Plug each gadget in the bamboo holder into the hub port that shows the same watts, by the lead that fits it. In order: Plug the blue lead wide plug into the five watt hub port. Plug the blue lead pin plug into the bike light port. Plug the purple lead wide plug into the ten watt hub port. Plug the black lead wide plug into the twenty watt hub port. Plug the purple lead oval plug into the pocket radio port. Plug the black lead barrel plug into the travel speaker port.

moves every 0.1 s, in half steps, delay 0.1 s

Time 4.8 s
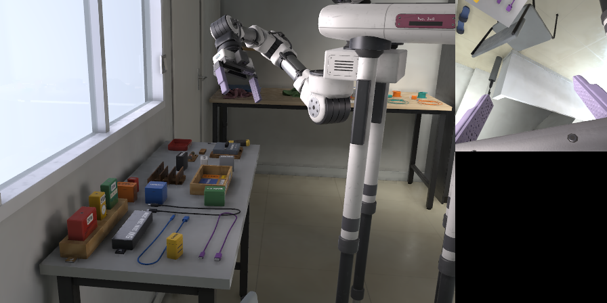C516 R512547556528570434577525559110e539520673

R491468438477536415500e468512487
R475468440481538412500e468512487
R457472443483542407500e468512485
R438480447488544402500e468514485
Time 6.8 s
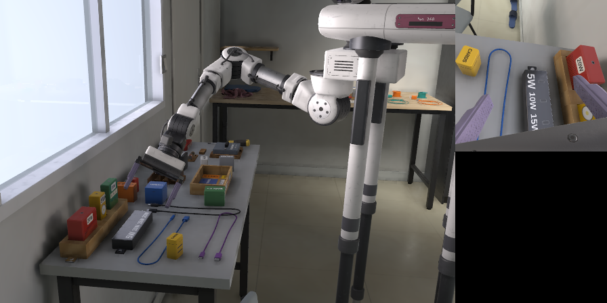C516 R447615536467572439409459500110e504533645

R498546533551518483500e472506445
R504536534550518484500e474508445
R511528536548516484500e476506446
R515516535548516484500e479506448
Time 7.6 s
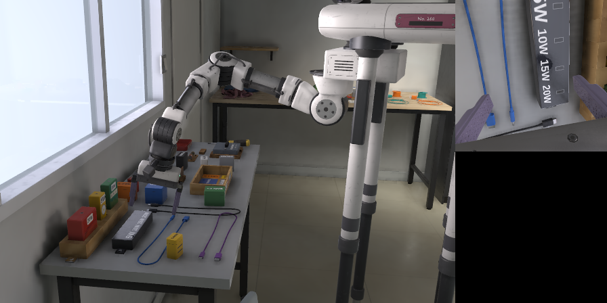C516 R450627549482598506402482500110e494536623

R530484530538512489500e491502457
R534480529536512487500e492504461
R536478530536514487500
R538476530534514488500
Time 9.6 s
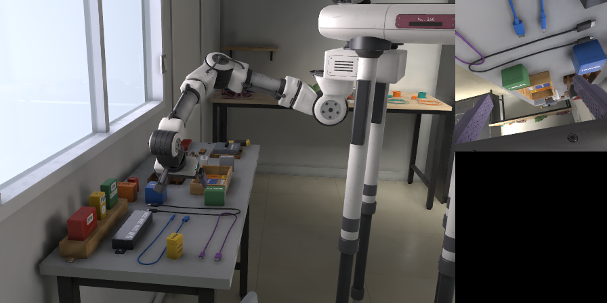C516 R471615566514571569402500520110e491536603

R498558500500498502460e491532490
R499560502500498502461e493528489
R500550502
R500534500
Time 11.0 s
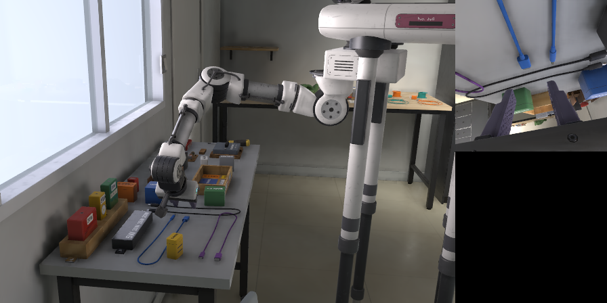C516 R471632567513571570402499519044e489546601

R503540495498502499500
R501538498e498518492
R501530498
R500520498
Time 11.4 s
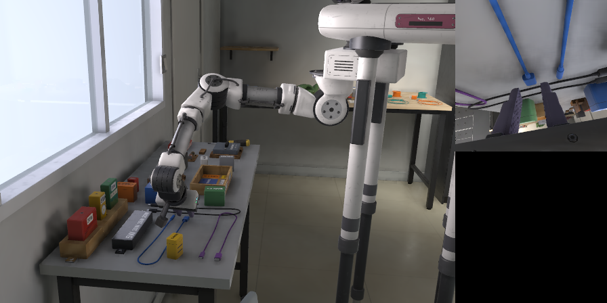C516 R472639566514571569402500520027e488551599

R500512500
hold
R500502500
R500502500500500500473
hold
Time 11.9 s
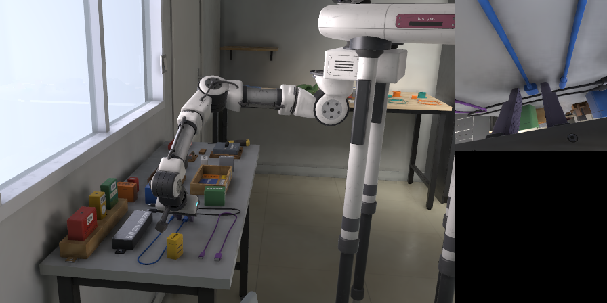C516 R472642566514571569402500520027e488552599

hold
hold
hold
hold
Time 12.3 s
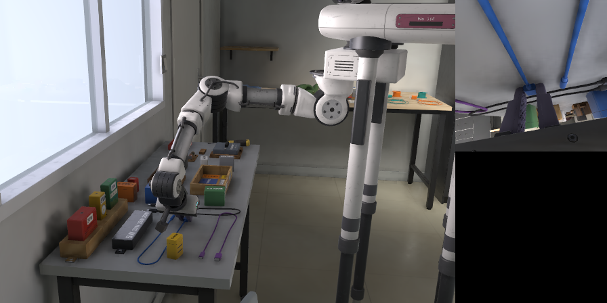C516 R472642565515571569402501520015e488553598

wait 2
R498494500
R498484500
R500470500494500501500
R499460496488498503500
R494452493481498505500
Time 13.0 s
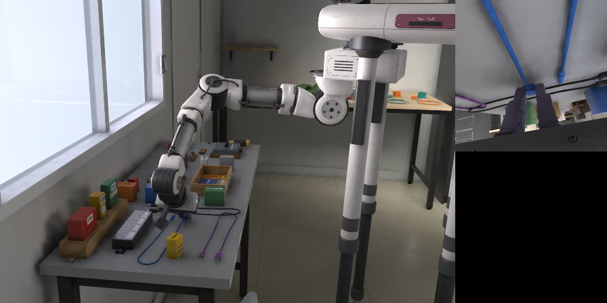C516 R472639565514572568402500520015e488550600

R491452490474498504500e510454549
R486454487468498506500e513452554
R483456481465498507500e514462556
R478460477463498507500e514472556
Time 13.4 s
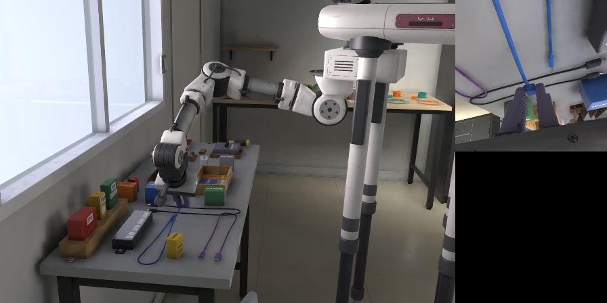C516 R470629563510583554402500518015e490541610

R475464473462498505500e513482552
R472468470464498505500e513486546
R468470469465498507500
R465472467465498507500
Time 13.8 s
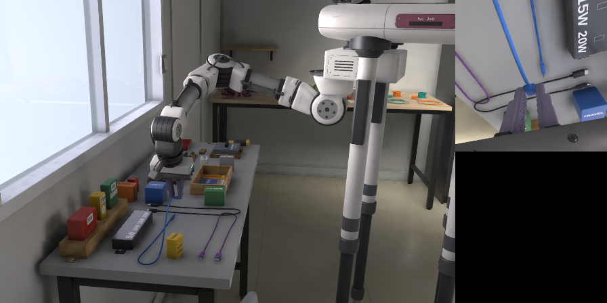C516 R465621558506595530401501517015e493537620

R465476465465498507500
R462478464465498507500
R460480462465496507500
R459482461462496505500e503522528
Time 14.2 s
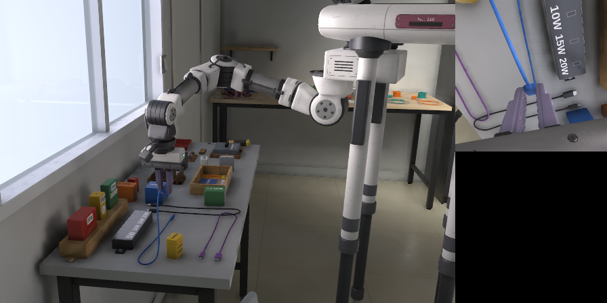C516 R457615551501600506401500516015e495539628

R459486461462498505500
R457488461462498505500
R459492459463498507500
R457494459465498507500
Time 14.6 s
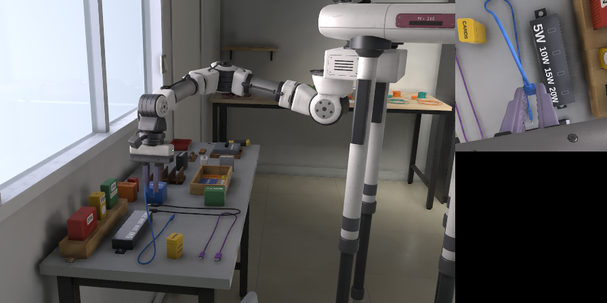C516 R449612542497598479401500513015e495545633

R457498461464498505500e498546511
R459504461464498505500
R462510462462498505500
R467518465464498505500
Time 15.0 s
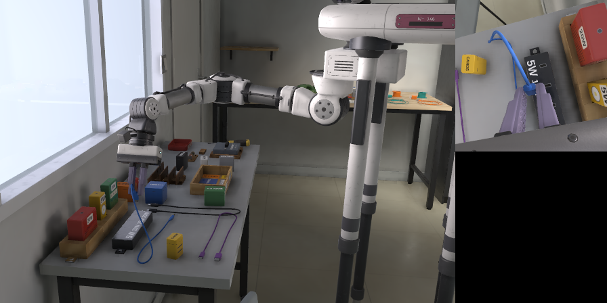C516 R440611534494589455401500512015e494555636

R471526472466498504500
R480530478472498505500
R488532486480498503500
R494526493488498501500
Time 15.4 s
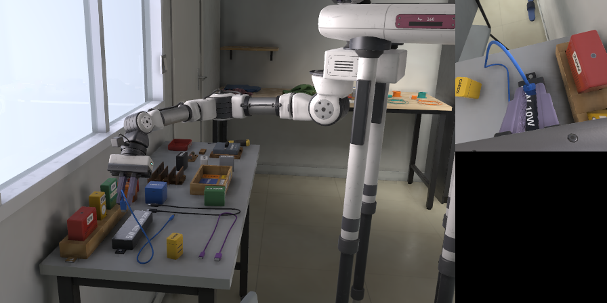C516 R434616528493575435401500511015e495570637

R498518499494500501500
hold
hold
hold
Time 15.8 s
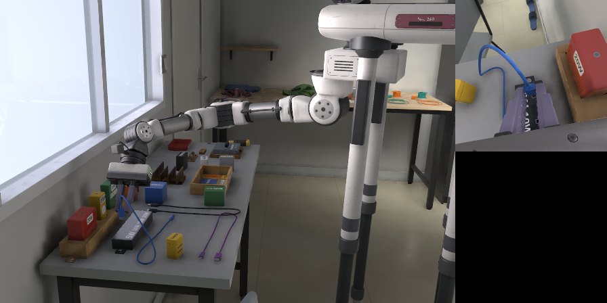C516 R433620527492571431401499511015e496576637

hold
hold
R500506498e500496500
R500514498
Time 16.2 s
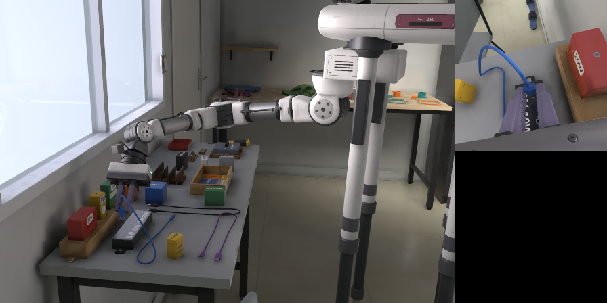C516 R433620527492572431401499511015e496576637

R501526496500502498500
R501534496
R499530496
R500520498500502500500
